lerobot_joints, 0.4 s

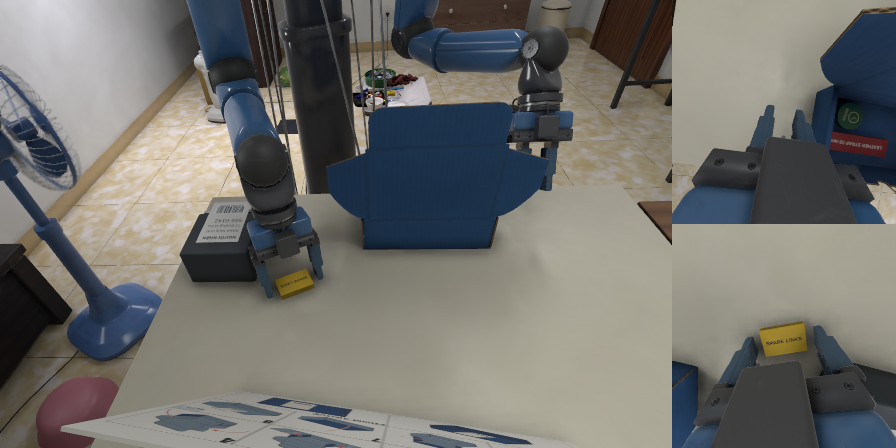R joints -4 -4 98 0 -84 -5, 447 -188 816, 17 2 -99, 15 -99 1, 81. L joints 20 -15 117 19 -78 -37, 436 265 897, 49 -17 -86, -31 -95 1, 28. Torso joints 750. Base. Camera 908 -182 1323, -74 13 -65, 24 97 -8
{"right_j1.pos": -4.2, "right_j2.pos": -4.2, "right_j3.pos": 98.4, "right_j4.pos": 0.4, "right_j5.pos": -84.3, "right_j6.pos": -4.8, "right_grip.pos": 86, "left_j1.pos": 19.5, "left_j2.pos": -14.7, "left_j3.pos": 117.5, "left_j4.pos": 19.3, "left_j5.pos": -78.3, "left_j6.pos": -37.5, "left_grip.pos": 30, "t1.pos": 750.2, "forward.pos": 0.0, "left.pos": 0.0, "turn_left.pos": 0.0}

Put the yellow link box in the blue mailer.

{"right_j1.pos": -4.2, "right_j2.pos": -4.2, "right_j3.pos": 98.3, "right_j4.pos": 0.3, "right_j5.pos": -84.2, "right_j6.pos": -4.7, "right_grip.pos": 78, "left_j1.pos": 19.5, "left_j2.pos": -14.7, "left_j3.pos": 117.5, "left_j4.pos": 19.3, "left_j5.pos": -78.3, "left_j6.pos": -37.5, "left_grip.pos": 30, "t1.pos": 750.2, "forward.pos": 0.1, "left.pos": -0.2, "turn_left.pos": 0.0}
